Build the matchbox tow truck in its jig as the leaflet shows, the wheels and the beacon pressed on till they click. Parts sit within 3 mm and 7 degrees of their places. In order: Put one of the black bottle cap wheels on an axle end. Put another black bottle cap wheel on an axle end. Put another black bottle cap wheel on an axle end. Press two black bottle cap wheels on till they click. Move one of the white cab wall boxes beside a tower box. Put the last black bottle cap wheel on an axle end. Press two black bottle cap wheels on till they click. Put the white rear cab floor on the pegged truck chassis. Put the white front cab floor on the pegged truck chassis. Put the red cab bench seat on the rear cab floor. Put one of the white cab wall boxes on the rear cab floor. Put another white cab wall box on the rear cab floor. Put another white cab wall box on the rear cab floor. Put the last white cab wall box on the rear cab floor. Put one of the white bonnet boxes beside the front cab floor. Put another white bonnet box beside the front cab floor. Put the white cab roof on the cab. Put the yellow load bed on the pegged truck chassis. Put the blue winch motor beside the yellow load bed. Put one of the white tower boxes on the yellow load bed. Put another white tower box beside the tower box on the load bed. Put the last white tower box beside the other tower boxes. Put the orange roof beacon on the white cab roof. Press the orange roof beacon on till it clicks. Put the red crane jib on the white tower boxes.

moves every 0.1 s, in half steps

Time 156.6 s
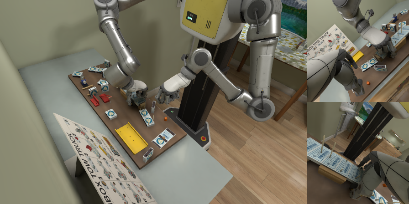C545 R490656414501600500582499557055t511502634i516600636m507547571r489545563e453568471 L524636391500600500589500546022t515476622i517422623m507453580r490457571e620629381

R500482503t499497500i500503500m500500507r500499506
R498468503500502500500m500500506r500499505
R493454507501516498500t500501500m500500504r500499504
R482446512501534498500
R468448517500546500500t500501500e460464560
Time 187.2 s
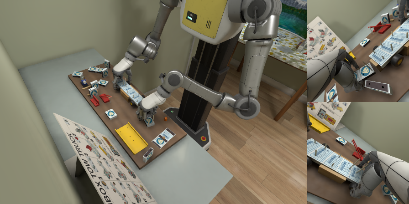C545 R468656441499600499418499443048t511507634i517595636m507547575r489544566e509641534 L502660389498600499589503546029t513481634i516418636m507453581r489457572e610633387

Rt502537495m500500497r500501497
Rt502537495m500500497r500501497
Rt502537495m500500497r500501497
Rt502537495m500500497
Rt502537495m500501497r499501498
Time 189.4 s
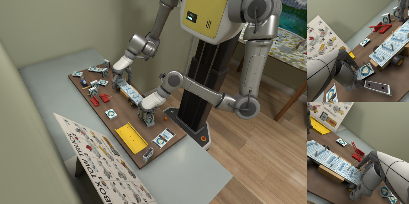C545 R467653441499600499421498438059t510500634i516603636m507547576r489545567e508641535 L502661389498600500588502547018t514475634i517426635m507453577r489457568e610633387

R482460519500462500500m500500505 L502474501t502482496m500500497r500500497
R474462526500450500500r500499503 L500452503499504502500t501483496m500500497r500500497
R470464532500444500500m500500502 L498432506498512499500t501483496m500500497r500499497
R466470534500444500500r500500501 L496426509498526499500t501483496m500500497r500499497
R465474536500444497500 L495434514500542500500t501483496m500500497r500499497
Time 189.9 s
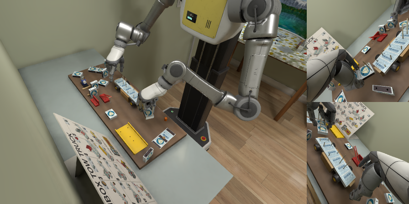C545 R459645449498600499458499409059t510500634i516603636m507547580r489543571e490631548 L501646391497600499594503534018t514474634i517426635m507453572r489455563e606630381

R463478538500444497500 L493444520500552500500t501483496m500500497r500499497e487452429
R463480538498444499500 L488450528500556500500t501483496m500499497e480448432
R461484538500446500500 L482458536503558500500t501483496r500499499
R459488540501446498500 L479466544503558500500t501483496m500499498r500499499
R461490538500446497500 L476478547502556501500t501483496m500499499
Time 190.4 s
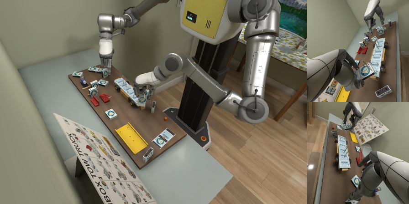C545 R449641458499600500508500400059t510500634i516603636m507547580r489544571e471611564 L496635400497600500599503483019t514474634i517426635m507452568r489454560e600617366

R461492538500446497500 L475490549502556501500t501483496
R461492538500446497500 L474498550503556500500t501483496
R459494540501444498500 L474506550503556500500t501483496
R459498540500444500500 L475516549502556501500t501483496
R461500538500444500500 L478524545502558501500t501483496
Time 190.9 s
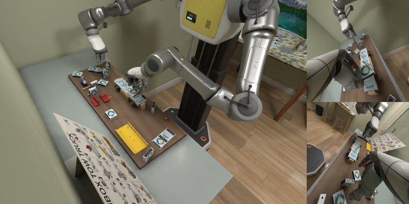C545 R438640468500600499556499417059t510500634i516603636m507547580r489544571e460595567 L489637413498600501577503437019t514474634i517426635m507451568r489454560e587609360

R462502537501446498500e472482468 L485530536502546501500t501483496
R462506537501446498500 L493532520502524501500t501483496
R465512536501444498500 L500526507t501483496
R466516534503444500500 L502510501502502501500t501483496
R470524532503446500500 Lt501482496
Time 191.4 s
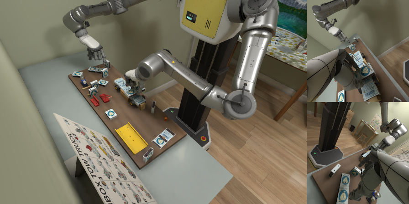C545 R428643478501600498589498455059t510500634i516603636m507547580r489544571e453591559 L487643417498600502566503425019t514474634i517426635m507451568r489454560e582607360

R473534527502446501500 Lt501482496
R481540521502458501500 Lt501482496
R493540510503480502500 Lt501483496
R502530504503494502500 Lt501483496
R503514502 Lt501483496
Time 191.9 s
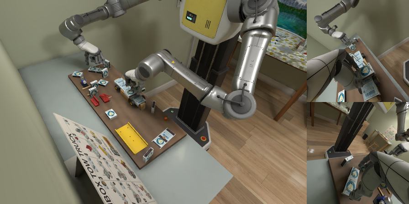C545 R424653481501600499598499478059t510500634i516603636m507547580r489544571e451593551 L487643417498600502566503425019t515474634i517426635m507451568r489454560e582607360

Lt501483496
Lt501483496
Lt501483496
Lt501483496
Lt501483496
R506498499 L506498499t501483496
Lt501483496
Lt501483496
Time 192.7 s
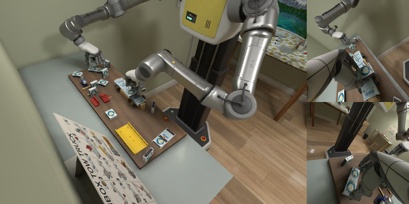C545 R425653481501600500598499478059t510500634i516603636m507547580r489544571e451593551 L487643417498600502566503425019t515474634i517426635m507451568r489454560e582607360

Lt501483496
Lt501483496
Lt501483496
Rt500499500i500502500 Lt501483496
Rt499496500i500505500 Lt501483496
Rt499492500i500507499 Lt501483496
Rt499492500i500507499 Lt501483496
Rt499495499 Lt501483496
Lt501483496
Lt501483496
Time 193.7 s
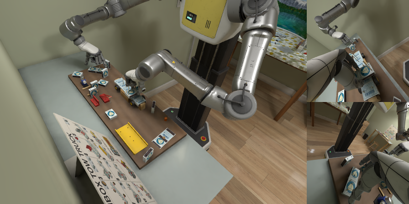C545 R425653481501600500598499478074t509490633i516612634m507547580r489544571e451593551 L487643417498600502566503425019t515474634i517426635m507451568r489454560e582607360

Lt501483496
R503500500 Lt501483496
R503516500 L503500500498502496500t501483496
R506534499 L504502501t501483496
R506536499501498498500 L502504501498500496500t501483496
R503526500 L503504500t501483496
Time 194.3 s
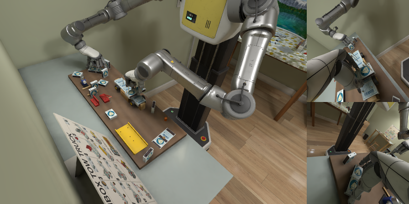C545 R425659481502600500598498479073t509490633i516612634m507547580r489544571e452596549 L487644417500600501565501424019t515474634i517426635m507451568r489454560e581607360

R503512500 L503502500500500500500t501483496
R503502500499500502500 L504504501t501483496
L504506501t501483496
L503508500t501483495
L503512500t501483495
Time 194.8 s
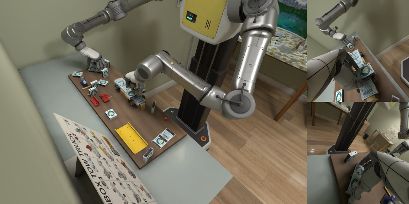C545 R425661481501600500598499479073t509490633i516612634m507547580r489544571e452596549 L487646417500600501565501424019t515474634i517426635m507451568r489454560e581607361

L503518500t501483496
L503518500t501483496
L503516500t501483496
Lt501483496
Lt501483496
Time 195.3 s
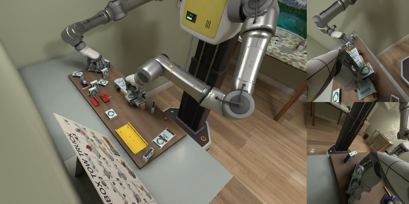C545 R425661481501600500598499479073t509490633i516612634m507547580r489544571e452596549 L487650417500600501565501424019t515474634i517426635m507451568r489454560e582609362

Lt501483496
Lt501483496
Rt500501500i500494501 Lt500487497i501512497
R504498501500502500500t501504501i500491501 Lt500496499i500504499
R504500501i500492501 Lt500501500i500499500
Rt500503501i500497501
Rt500510503i500491502m500500498r500500498 Lt500501500
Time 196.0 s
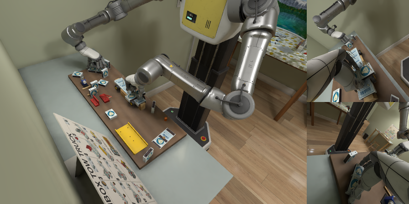C545 R425661481501600500598499478070t509491633i516607635m507547580r489544571e453596549 L487650417500600501565501424022t514476634i517424635m507451568r489454560e582609362

R503498500t500516504i500484503m500500496r500500497 Li500499500
Rt500518504i501481503r500500497 Lt499503500i500497500
Rt500518503m500500497r500500497 Lt499504500i500496500
Rt499518503i500482502m500500497r500500497 L503494500t499503500m500500501r500500501
Rt500518503m500500497r500500497 L503482500t500501500i500498500m500501506r500502505
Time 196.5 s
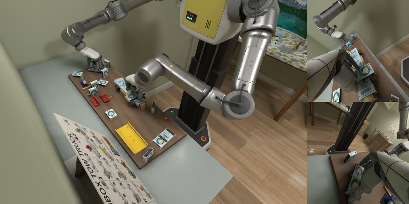C545 R425661481501600500597499478067t509492634i517605636m507547575r489544566e453596549 L488649417500600501565501424028t514480634i517420635m507451568r489454561e582609362

R503496500t500517503m500500497r500500497 L503468495m500502508r500503507
R503482500t499517503m500500497r500501497 L507450483m500502508r500503507e497480483
R503462500t499518503m500500497r500501497 L512438469m500500506r500501506
R507436497500504500500t500518503m500500497 L520438448500498500500
R511416491500510500500t500518503m500500497r500501498 L525444430m500499502
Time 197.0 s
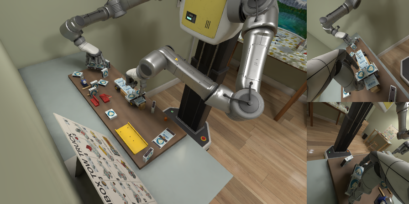C545 R425651481501600500597499476068t509492634i516605636m507547570r489545562e451594551 L490636408500600501566501425027t514480634i517420635m507453579r489457570e584602356

R521408481500528500500t500518503m500501498 L529460415500498500500m500500501r500500501
R531408470500546500500t499518503m500501498r500501499 L530472409498498499500m500500501
R543414460500556500500t499518503r500501499 L530486406498498499500
R551422453498558499500t499518503 L529494408
R557430445498558499500t499518503 L530506413501498498500
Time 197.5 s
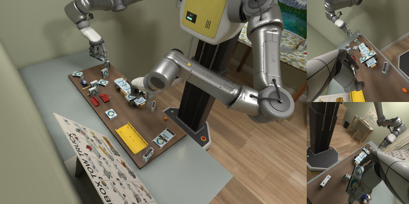C545 R435629471500600500577500437068t509492634i516605636m507548568r489546560e452588560 L497631384500600500567501426027t514480634i517420635m507453580r489457571e596592347

R560438440500558497500t499518503 L526512423500496500500
R564444435497558498500t499518503 L520518441
R565450433496558499500t499518503 L513522460
R568458433498556499500t499518503 L508516481498500499500
R569462431498556499500t499518503
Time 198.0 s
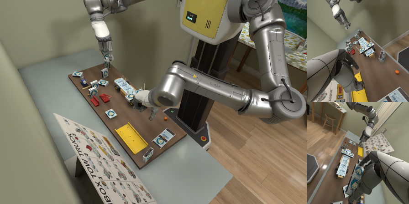C545 R451616453500600501535501406068t509492634i516605636m507548568r489546560e452589560 L501635372500600500568500427027t514480634i517420635m507453580r489457571e603590346

R571468428497558500500t499518503
R574472427497558500500t499518503e502552418
R575476426497556500500t499518503e505558396
R573480425497556500500t499518503e509556377
R574488423499558502500t499518503e517550362
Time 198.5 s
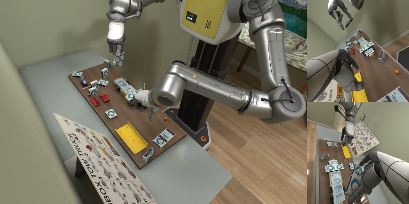C545 R470610434500600500483500401068t509492634i516605636m507548568r489546560e453601536 L501635372500600500568500427027t514480634i517420635m507453580r489457571e603590345

R576494424499558502500t499518503e528544350
R576500424499558502500t499518503
R575510426499556502500t499518503
R573524429500556503500t499518503e556522366 L502498501
R569540434500556503500t499518503e516472388
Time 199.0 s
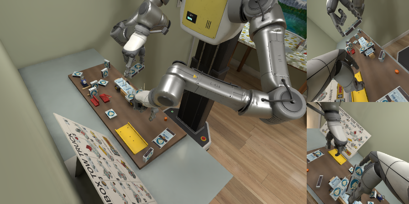C545 R489613414500600499435500424068t509492634i516605636m507548568r489546560e464611499 L501635372500600500568500427027t514480634i517420635m507453580r489457571e603590345

R553564449500552503500t499518503e487448422
R532584469499544502500t499518503e489460453
R516596487498526499500t499518503e501496491
R506596499t499518503e506518519
R501584506t499518503i501483502
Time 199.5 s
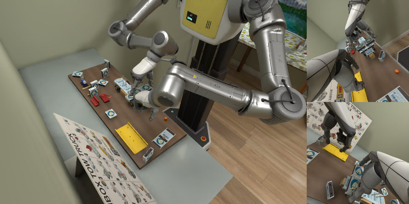C545 R495636407499600500418499443068t509492634i516605636m507548568r489546560e463606489 L501635372500600500568500427027t514480634i517420635m507453580r489457571e603590346

R499566504t499518503
R500546503t499518503
R502528501t499518503
R500514503t499518503
Rt499518503
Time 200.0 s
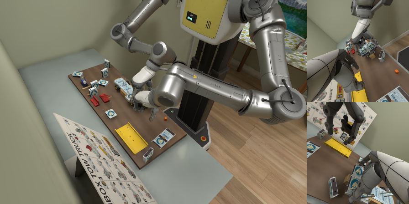C545 R495646407499600499418499443068t509492634i517605636m507548568r489546560e465610493 L501635372500600500568500427027t514480634i517420635m507453580r489457571e603590346

Rt499518503
Rt499518503
Rt499518503
Rt499518503
R499498504t499518503 L499498504
Rt500518503 L498498506
R499498504t500518503
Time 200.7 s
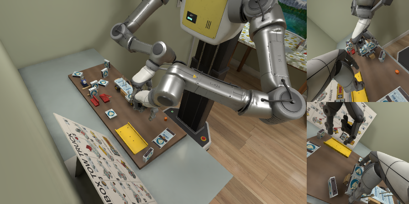C545 R495646407499600499418499443068t509492634i517605636m507548568r489546560e465610494 L501635372500600500568500427027t514480634i517420635m507453580r489457571e603590346

Rt500518503
Rt500518503
Rt500518503
Rt500518503
R497500505t500518503
R494500505500500503500t500518503i499483502
R494500505t500518503
Rt500518503
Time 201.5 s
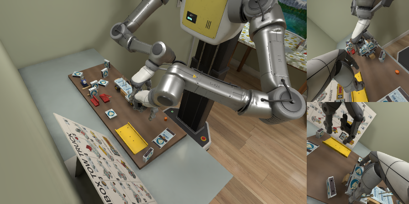C545 R494646408498600500418498443068t509492634i516605636m507548568r489546560e464610494 L501635372500600500568500427027t514480634i517420635m507453580r489457571e602590346

R498500503t500518503
R500502503t500518503
R500504503t500518503
R500504503t500518503i501482502
R500506503t500518503
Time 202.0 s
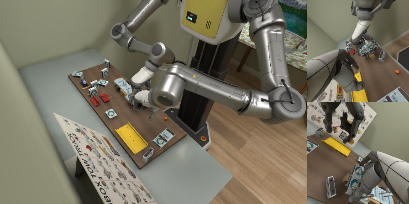C545 R493647408498600500418498443068t509492634i516605636m507548568r489546560e464610494 L501635372500600500568500427027t514480634i517420635m507453580r489457571e602590346

R500510503t500518503e497498500
R499516504t500517503e498498503
R498514503t500518503
Rt500518503
Rt500517503
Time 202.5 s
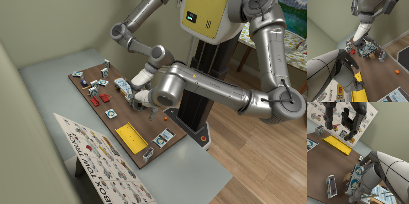C545 R493650408498600500418498443068t509492634i517605636m507548568r489546560e464610495 L501635372500600500568500427027t514480634i517420635m507453580r489457571e602590346

Rt500518503
Rt500518503
Rt500509502i500491501
R500498503t500500501i500500501
Rt500499500i500501500
hold
Rt500499500i500499500
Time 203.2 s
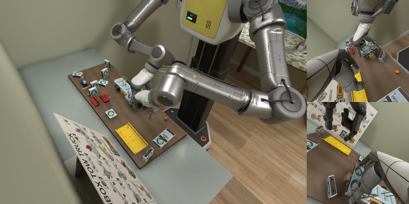C545 R493650408498600499418498443072t509488632i517605636m507548568r489546560e464610495 L501635372500600500568500427027t514480634i517420635m507453580r489457571e602590346

Ri500502499
R502500504i500504499
Rt500502501i500505499
R500490503
R500474503m500500501r500500501
R500452503i500502499m500499505r500498504
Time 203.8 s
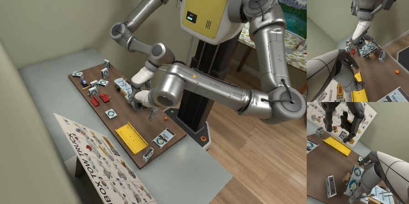C545 R493646408498600500418498443072t509490633i517610635m507548568r489546561e464610495 L501635372500600500568500427027t514480634i517420635m507453580r489457571e602590346

R500430503m500499506r500497507e488478479
R493414503m500500506r500497507e482468477
R483408503m500500507r500499506e477462481
R459418505499498502500i500501500r500500504
R431440510499496502500m500499504
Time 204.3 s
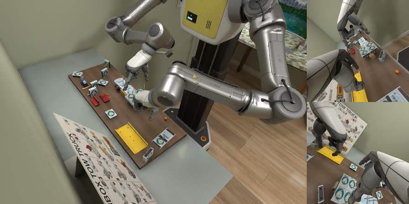C545 R487625408497600499419497442073t509490633i517612634m507547578r489543570e459602491 L501635372500600500568500427027t514480634i517420635m507453580r489457571e602590346

R410468512499494502500
R402492514499494502500r500500501
R400512513499496502500e464474568
R404526510496496502500m499500501e471478568
R409536511496494502500
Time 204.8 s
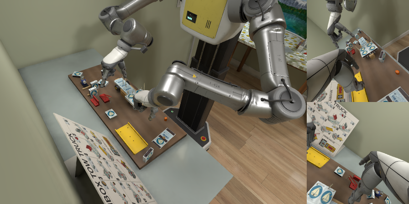C545 R461627411496600498422496438073t509490633i517612634m507547580r489543571e449594507 L501635372500600500568500427027t514480634i517420635m507453580r489457571e603590346

R410546512496494502500
R415554513496496502500
R423562512496496502500
R437564509496496502500
R453564508496496502500e507514522
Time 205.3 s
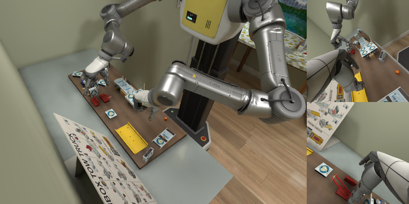C545 R441642413496600496424494435073t509490633i517612634m506547580r489543571e448595520 L501635372500600500568500427027t514480634i517420635m507453580r489457571e603590346

R471556506
R487546505499498502500
R498530503
hold
hold
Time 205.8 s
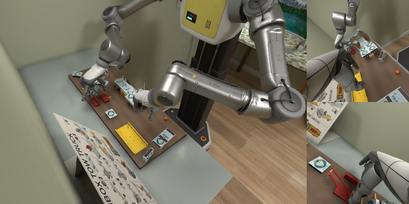C545 R438651414495600495425493434073t509490633i517612634m506547580r489543571e449598522 L501635372500600500568500427027t514480634i517420635m507453580r489457571e603590346

hold
R502500501
hold
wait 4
Rt500504500i499494501
Rt501507501i499491501
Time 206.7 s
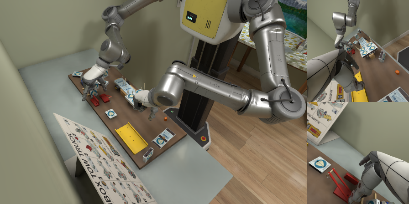C545 R438651413495600495425493434068t509493633i516608635m506547580r489543571e449598522 L501635372500600500568500427027t514480634i517420635m507453580r489457571e603590346

R502500501t502509501i500489501
Rt501510500i500490500
Rt502510500i500490500
Rt502510500i500490500
Rt502509500i500490500
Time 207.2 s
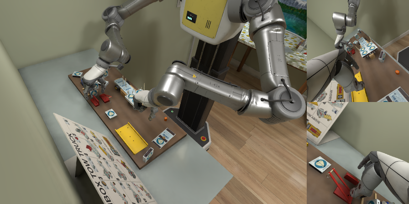C545 R438651413495600495425493434044t512508634i516591636m506547580r489543571e450598522 L501635372500600500568500427027t514480634i517420635m507453580r489457571e603590346

Rt502510500i500489500
Rt502510500i500489500
Rt502510500i500489500
Rt501508500i500489500
Rt501507500i500489500
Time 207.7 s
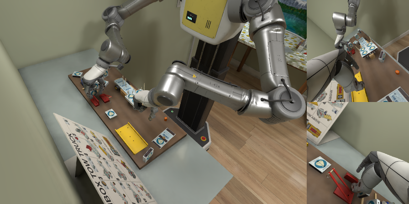C545 R438651413495600495425493434022t514522634i516574636m506547580r489543571e450598522 L501635372500600500568500427027t514480634i517420635m507453580r489457571e603590346

Rt501508500i500494500
Rt501509500i500494499
Rt500501500i500497499
Rt500503499i501492498m500500499r500500499
Rt500501500i499500500m500501500r500501500
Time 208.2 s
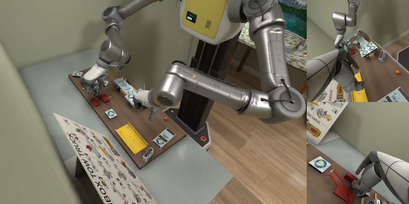C545 R438651413495600495425493434010t515530634i517565634m506547580r489543571e450598522 L501635372500600500568500427027t514480634i517420635m507453580r489457571e603590346

Rt501504501i500500501r500500501
Rt500503501r500500501
Rt500502500i500498500
Rt500502500i499500500
hold
Ri500501500
R500500503
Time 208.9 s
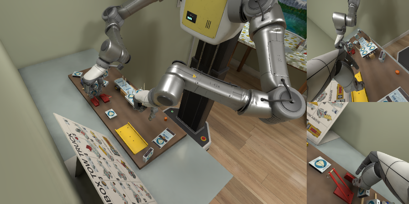C545 R438651413495600495425493434007t516534635i517567636m506547580r489543572e450598522 L501635372500600500568500427027t514480634i517420635m507453580r489457571e603590346

R502514501
R502526501
R502528501
R502522501
R500512503
